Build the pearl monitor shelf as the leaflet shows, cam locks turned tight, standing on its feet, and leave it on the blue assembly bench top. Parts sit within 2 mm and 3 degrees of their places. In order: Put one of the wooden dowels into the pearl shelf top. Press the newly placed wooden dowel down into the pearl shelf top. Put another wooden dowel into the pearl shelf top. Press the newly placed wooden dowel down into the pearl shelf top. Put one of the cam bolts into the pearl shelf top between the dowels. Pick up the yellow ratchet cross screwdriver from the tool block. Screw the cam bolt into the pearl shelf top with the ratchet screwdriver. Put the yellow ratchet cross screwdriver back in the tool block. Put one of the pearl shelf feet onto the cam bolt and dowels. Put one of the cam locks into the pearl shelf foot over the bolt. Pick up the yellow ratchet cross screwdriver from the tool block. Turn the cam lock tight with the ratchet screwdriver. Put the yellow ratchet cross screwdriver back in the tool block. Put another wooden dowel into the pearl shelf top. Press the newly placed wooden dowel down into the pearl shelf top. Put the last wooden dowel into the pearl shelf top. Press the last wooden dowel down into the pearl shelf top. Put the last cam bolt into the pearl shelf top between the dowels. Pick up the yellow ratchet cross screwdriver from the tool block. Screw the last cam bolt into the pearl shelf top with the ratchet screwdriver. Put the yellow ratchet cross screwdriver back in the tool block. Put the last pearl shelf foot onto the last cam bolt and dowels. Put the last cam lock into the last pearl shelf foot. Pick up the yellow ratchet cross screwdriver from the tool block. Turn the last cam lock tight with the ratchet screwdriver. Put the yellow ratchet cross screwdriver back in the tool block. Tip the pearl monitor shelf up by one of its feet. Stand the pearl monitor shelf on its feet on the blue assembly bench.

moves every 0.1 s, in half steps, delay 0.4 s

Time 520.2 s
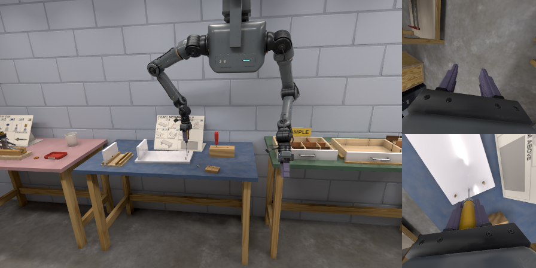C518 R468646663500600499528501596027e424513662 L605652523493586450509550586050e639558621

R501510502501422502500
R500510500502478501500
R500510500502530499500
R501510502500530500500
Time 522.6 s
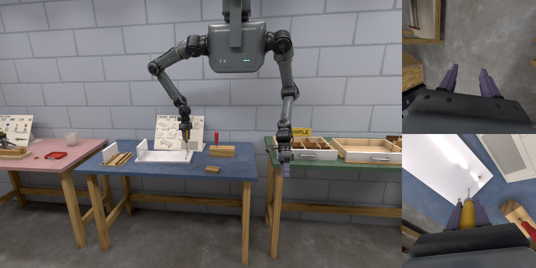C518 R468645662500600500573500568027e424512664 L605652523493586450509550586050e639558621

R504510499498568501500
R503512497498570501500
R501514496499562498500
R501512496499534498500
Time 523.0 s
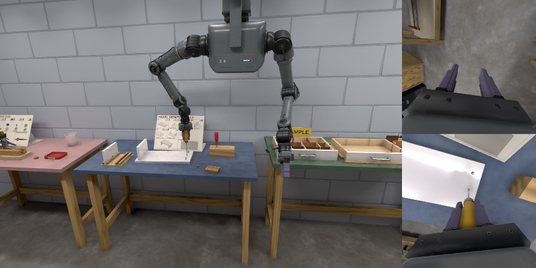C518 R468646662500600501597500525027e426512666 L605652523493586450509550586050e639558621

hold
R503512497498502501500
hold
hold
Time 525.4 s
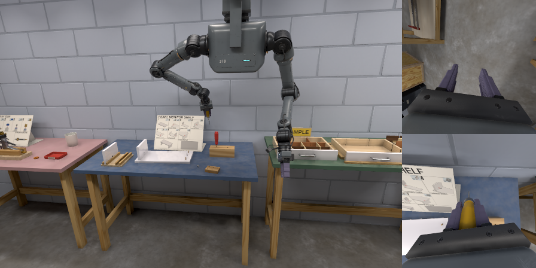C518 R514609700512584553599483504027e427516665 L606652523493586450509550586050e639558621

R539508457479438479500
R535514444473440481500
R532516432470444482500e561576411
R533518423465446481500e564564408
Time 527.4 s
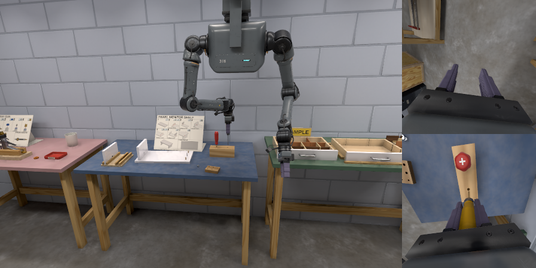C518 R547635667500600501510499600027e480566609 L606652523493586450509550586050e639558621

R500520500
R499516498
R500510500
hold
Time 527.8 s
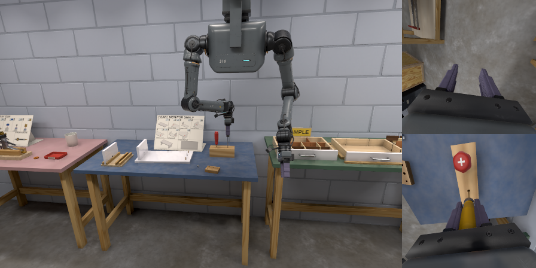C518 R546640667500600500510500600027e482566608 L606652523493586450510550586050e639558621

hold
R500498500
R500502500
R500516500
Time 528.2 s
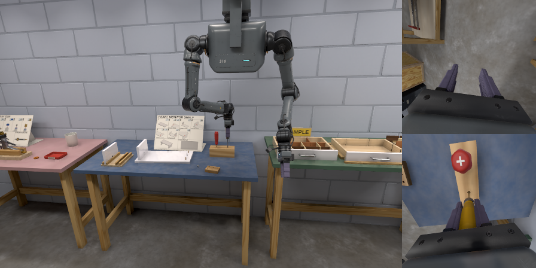C518 R546643667500600500510500600027e483566607 L606652523493586450509550586050e639558621

R500530500
R500540500
R502542499500502500500
R502534499
R500524500
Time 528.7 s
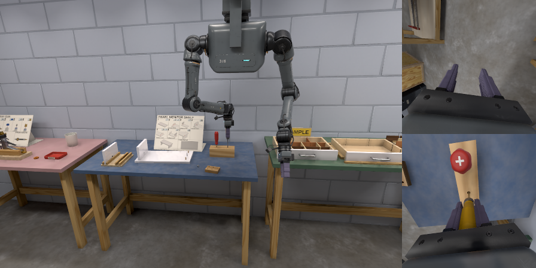C518 R546644667500600500510500600027e484566607 L605652523493586450509550586050e639558621

R500512500
hold
R500500500
hold
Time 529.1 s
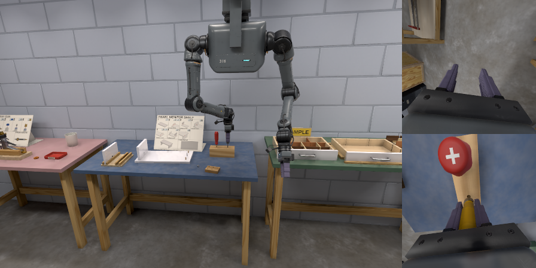C518 R546653667500600500511500599027e488566607 L606652523493586450510550586050e639558621

R501500498500500500523 L499498498
L498484486500498500500
L497468470
L493446448502498499500
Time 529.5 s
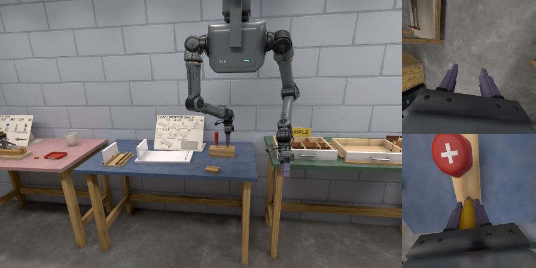C518 R546655667500600500511500599027e488566607 L606652523493586450509550586050e639558621

L491430434504498501500
L488418424
L487414420502498501500e488518452
L486412419
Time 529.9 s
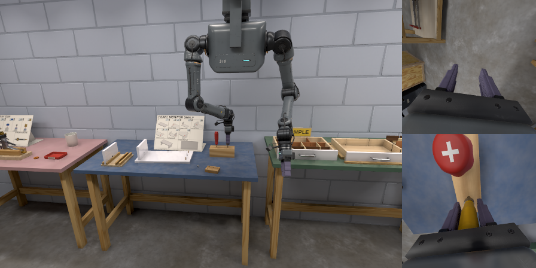C518 R547655667500600500511500599045e488566607 L605647518494587450509550586050e639558621

R498496501 L488412418502498499500
R498480501 L486414419504496501500
R500458500 L486414419
R499434498 L488412418
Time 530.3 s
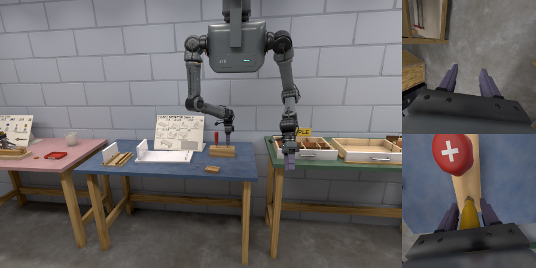C518 R547655667500600500511500599050e488567607 L602629501494588452507548587050e637562612

R499416498500500500496 L490412419500498500500
R499414484498502501500 L486414419502496501500
R500424465495504504500 L486414419
R500442429489512505500 L488412418500496500500
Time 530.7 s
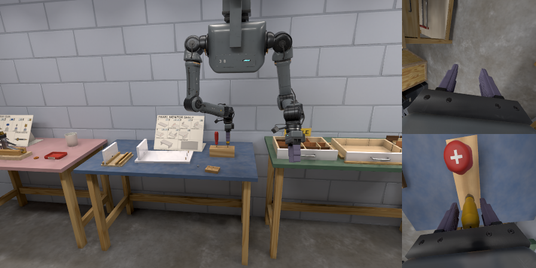C518 R547648667500600500511500599050e486566607 L599610483494588454505547588050e626566598

R501458398485520507500 L490412419
R500466381481522508500 L488410418500498500500
R495466380481522508500e471492502 L485410417498498501500
R494466381481522508500 L488412418498496501500
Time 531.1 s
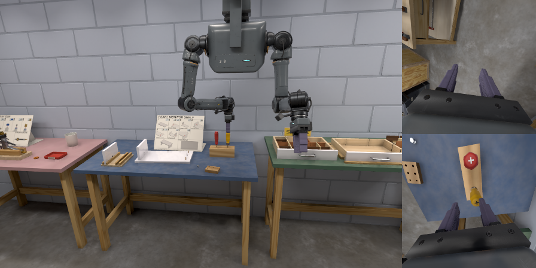C518 R546630661499600498513502599046e477566609 L596590465494589454503546589050e613566578

R492466381481522508500 L489414420
R489466380483522507500 L488412418498498501500
R485466381483522507500 L488410418498498501500
R482466384483520505500 L489412420498496501500
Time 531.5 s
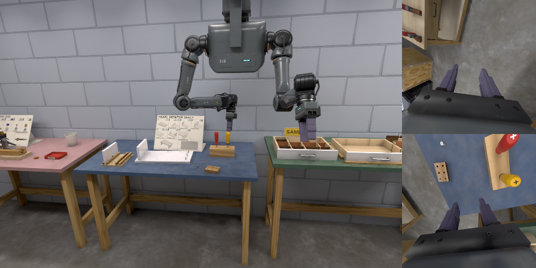C518 R546622635492599486529516594046e468564610 L593570447495589454501546589050e607559556

R480466385483520505500 L488412418
R476466384483522505500 L488412418496498501500
R474468385483522505500 L489412420496498501500
R472466387483522505500 L490418424496498501500
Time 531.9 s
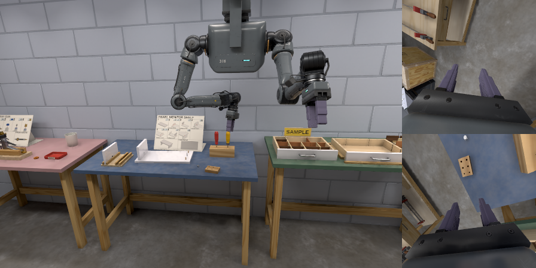C518 R542614609483596476543529586046e463562609 L591551429496588453499547588050e605545536

R469466388483522505500 L490424430496498501500e502390451
R465466389483520505500 L491444448496498501500
R462466388485520505500 L494462466
R461466391484522503500 L497484484
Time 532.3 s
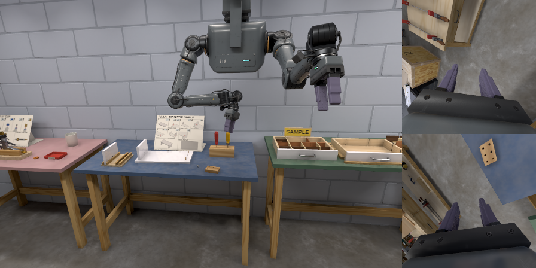C518 R537607583475591468555541573046e461560604 L588532411496587452497548588050e604524520

R462468401484520503500
R475480438490512501500
R492494481
hold
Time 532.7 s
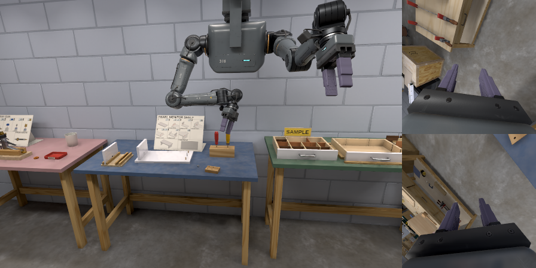C518 R529599559466586462564551558046e459558598 L586521401496587450496550587050e604504512

hold
R480484454492508502500
R458470408486518502500
R449464392484522503500
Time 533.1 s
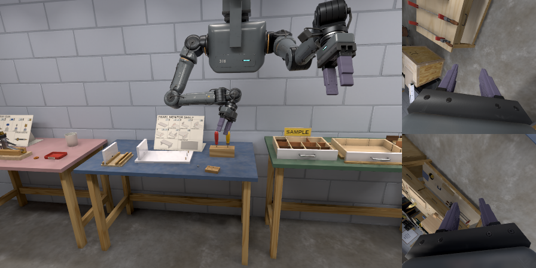C518 R524596548463584460568554550046e458557594 L586520400496587450496550587050e604503511

R447464399484524503500
R445464400484524501500
R441464401484522501500
R438462404484522501500
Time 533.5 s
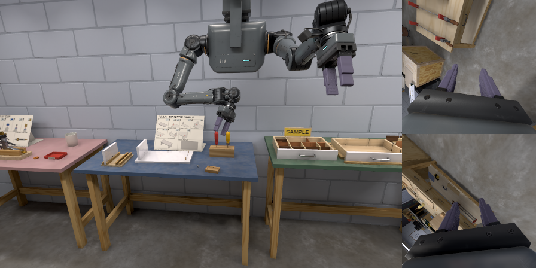C518 R518591535458580458571558539046e457555591 L586520400496586450496550586050e604503512

R436462404483524499500
R433462407483524499500
R431460410481524499500
R426460414481524499500
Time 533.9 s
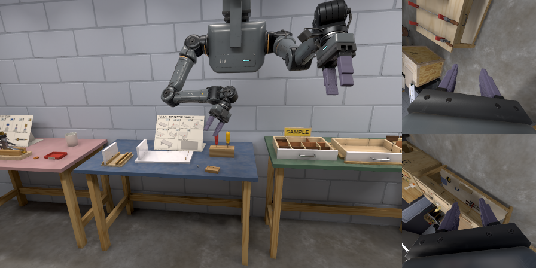C518 R505583513449575457576562519046e456551583 L586520400496586450496550587050e604503512

R423460417483524499500
R422460421482526497500
R419458424480526496500
R414456428480526496500
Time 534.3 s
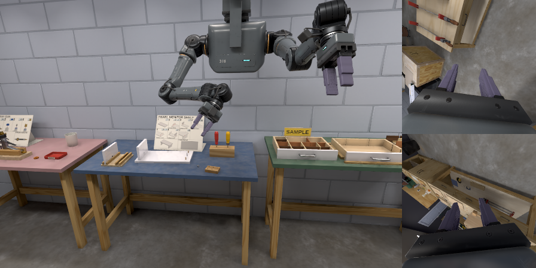C518 R490575492442569457578563496046e454545576 L586520400496586450496550587050e604503512

R411456433482526495500
R410456437480528496500
R408454444479528494500
R403452450479528492500
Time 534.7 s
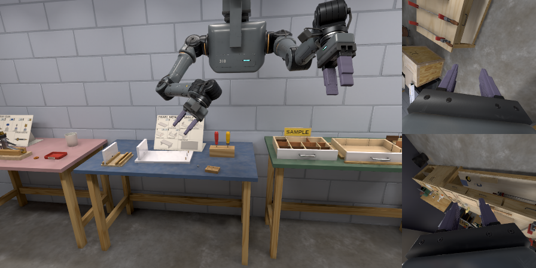C518 R472566475435565461576559472046e452538569 L586520400496586450496550587050e604503512

R399452455479528492500
R399452463479530492500
R397450470478530490500
R395450477478530488500
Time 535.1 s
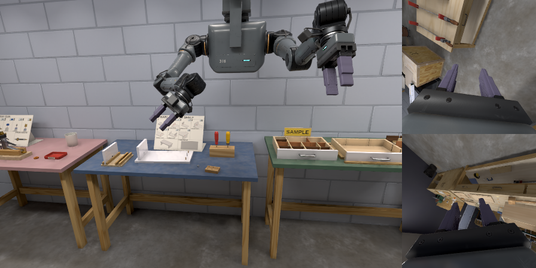C518 R451555461430563466570549448046e451530562 L586520400496586450496550587050e604503512

R395448483475530487500
R398446493475530485500
R396446500476530484500
R396446508476532482500
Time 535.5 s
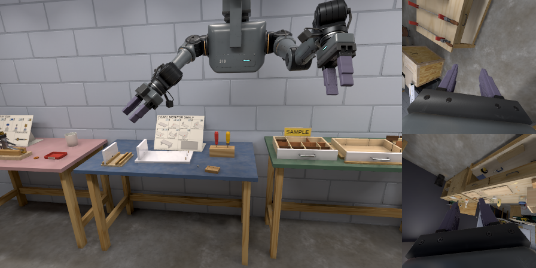C518 R428544454428563472558534426046e450522558 L586520400496586450496550587050e604503512

R402444513475530480500
R410446519475528480500
R418450520478526482500
R441462518483518486500
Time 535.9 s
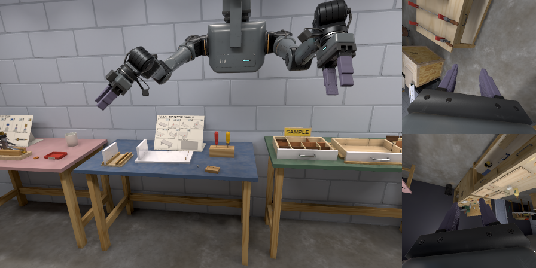C518 R405533453430567477541512410046e448515554 L586520400496586450496550587050e604503512

R462476511489512491500
R481490506494506495500
L500500500
hold
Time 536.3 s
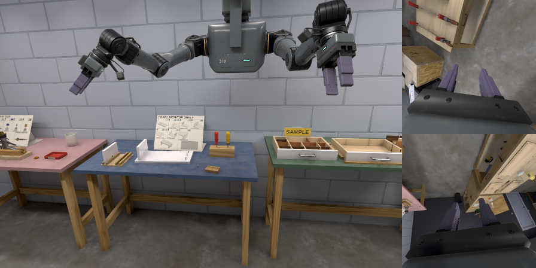C518 R386521457436574479522491403046e445506553 L586520400496586450496550587050e604503512

hold
B500500499
B502500489
B506500472
B509500458
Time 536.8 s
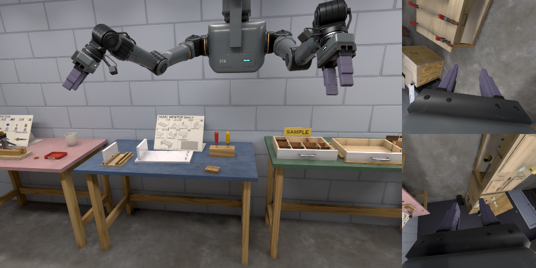C518 R382519458437575478518486403046e444503552 L586520400496586450496550587050e604503512

B510500455
B508500465
B504500483
hold
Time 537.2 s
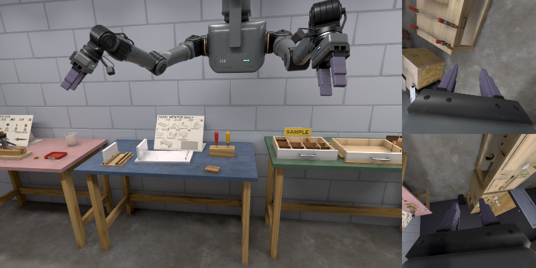C518 R376519464436575481514487402046e442503556 L578520398494586450499550587050e599503509

hold
hold
hold
hold
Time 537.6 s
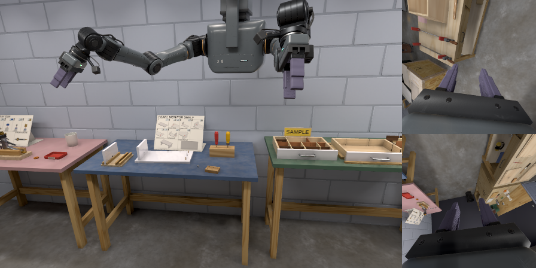C518 R360519480435575487504486401046e435503564 L554520394489587451508550586050e587503501

hold
R500502500 L500502500
R500508500e500508500 L500508500e500508500
R500516500e500516500 L500516500e500516500
R500522500e500524500 L500522500e500522500
R500526500e500528500 L500526500e500528500
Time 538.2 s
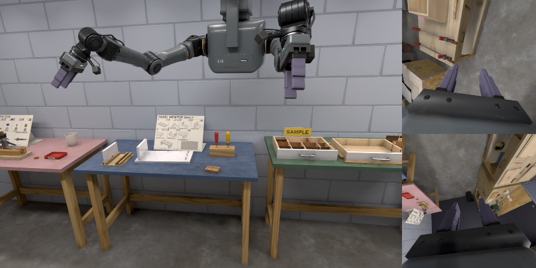C518 R361519479435575487504486401046e435503564 L555520394489586451508550586050e587503501

R500534500e500534500 L500534500e500534500
R500540500e500540500 L500540500e500540500
R500546500e500544500 L500546500e500544500
R500548500e501546502 L500548500e501546502
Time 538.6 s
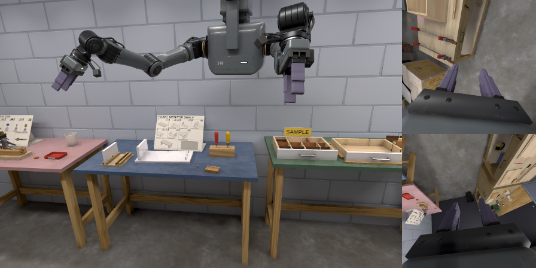C518 R361522479435575487504486401046e435506564 L555524394489586451508550586050e587506501

R500552500e501548502 L500552500e501548502
R500548500e501546502 L500548500e501546502
R500544500e500544500 L500544500e500544500
R500540500e500542500 L500540500e500542500
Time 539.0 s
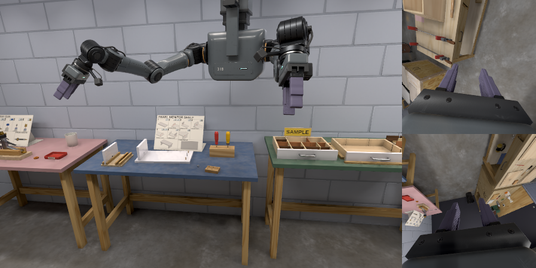C518 R361531479435575487504486401046e435515564 L555533394489586451508550586050e587515501

R500540500e500542500 L500540500e500542500
R500542500e500542500 L500540500e500542500
R500542500e500544500 L500542500e500542500
R500542500e500544500 L500542500e500542500
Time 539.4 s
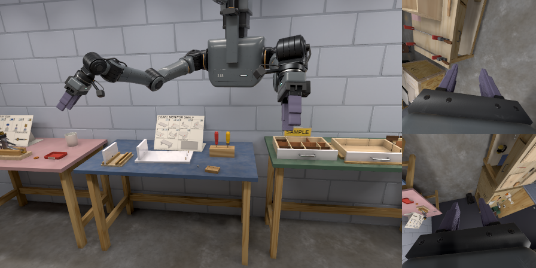C518 R361542479435575487504486401046e435525564 L555543394489586451508550586050e587525502

R500544500e500544500 L502544499e500544500
R500546500e500544500 L500544500e500544500
R500546500e500544500 L500546500e500544500
R500542500e500542500 L500542500e500544500
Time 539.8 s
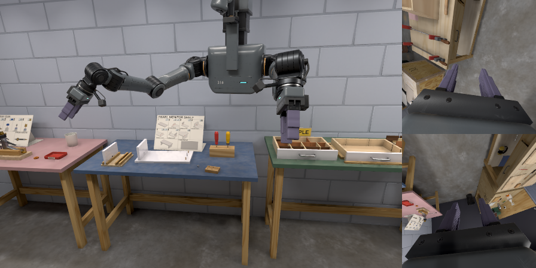C518 R361551479435575487504486401046e435535564 L554553394489586451508550586050e587535502

R500542500e500542500 L500542500e500544500
R500540500e500542500 L500542500e500542500
R500542500e500542500 L500544500e500542500
R500542500e500542500 L500542500e500542500
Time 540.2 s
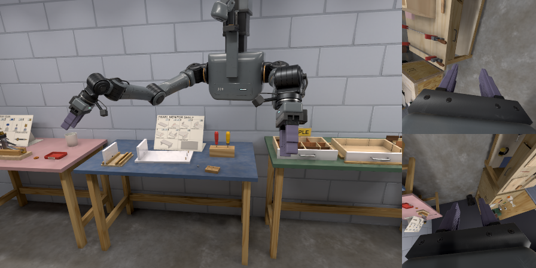C518 R361561479435575487504486401046e435545564 L555563394489586451508550586050e587544502

R500544500e500544500 L500544500e500542500
R500542500e500542500 L500540500e500542500
R500542500e500542500 L500542500e500542500
R500540500e500542500 L500540500e500540500
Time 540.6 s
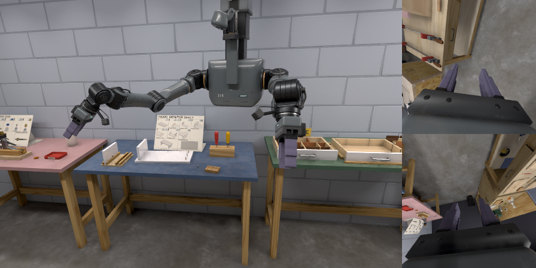C518 R361571479435575487504486401046e435554564 L555572394489586451508550586050e587554502

R500542500e500542500 L500542500e500542500
R500542500e500542500 L500542500e500542500
R500542500e500542500 L500544500e500544500
R500542500e500544500 L500542500e500544500
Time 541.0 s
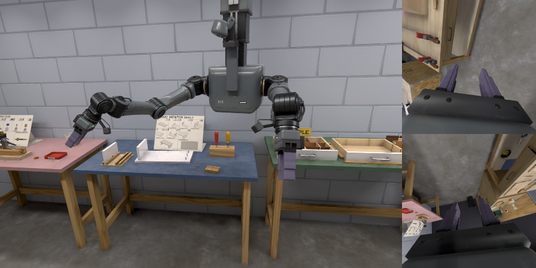C518 R361580479435575487504486401046e435563564 L555582394489586451508550586050e587563502

R500544500e500544500 L500544500e500544500
R500542500e500544500 L500542500e500542500
R500542500e500544500 L500542500e500542500
R500544500e500544500 L500544500e500544500
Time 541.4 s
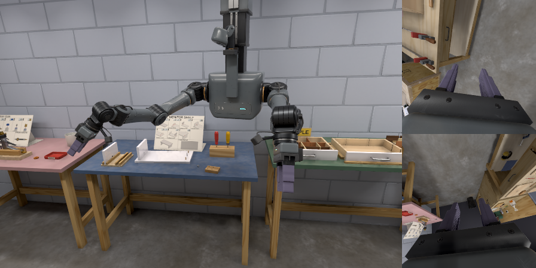C518 R361590479435575487504486401046e435573564 L555591394489586451508550586050e587573502

R500544500e500544500 L500544500e500544500
R500544500e500544500 L500544500e500544500
R500544500e500544500 L500544500e500544500
R500544500e500544500 L500542500e500544500
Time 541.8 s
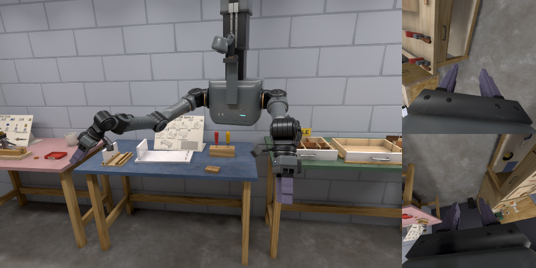C518 R361599479435575487504486401046e435583564 L555601394489586451508550586050e587582502

R500540500e500542500 L500540500e500542500
R500534500e500538500 L500534500e500538500
R500528500e499532498 L500528500e499532498
R500522500e500524500 L500522500e500524500
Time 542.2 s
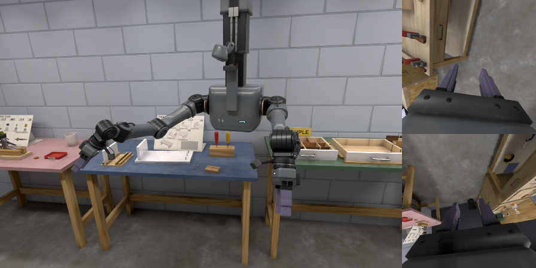C518 R361609479435575487504486401046e435592564 L555610394489586451508550586050e587592502

R500516500e500516500 L500516500e500516500
R500508500e500510500 L500510500
hold
hold
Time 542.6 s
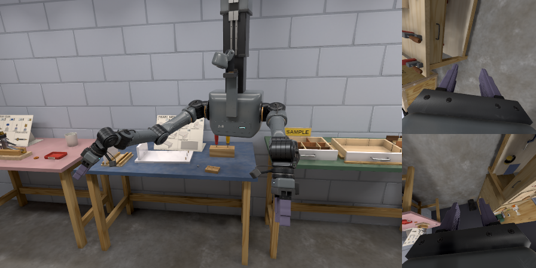C518 R361617479435575487504486401046e435601564 L555618394489586451508550586050e587601501

hold
hold
R500504500
R500510500 L500508500
